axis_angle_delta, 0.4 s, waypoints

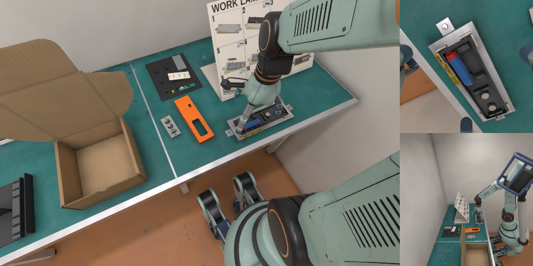R 278 -86 85, 0 -1 -100, 52 -85 1, 134, tips 0 -75 147, 65 37 148, -65 37 147. Base. Head -25 63. Camera 64 183 547, 41 -19 -89, -42 -91 0

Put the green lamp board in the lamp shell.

position: 3.5 4.5 0.5; rotation: -0.39 0.17 0.91 4.6; gripper: 10.4; thumb: 0.0 1.2 0.0; index: -1.5 -0.9 -0.1; middle: 1.6 -0.9 -0.1
base: 0.0 0.0 0.0
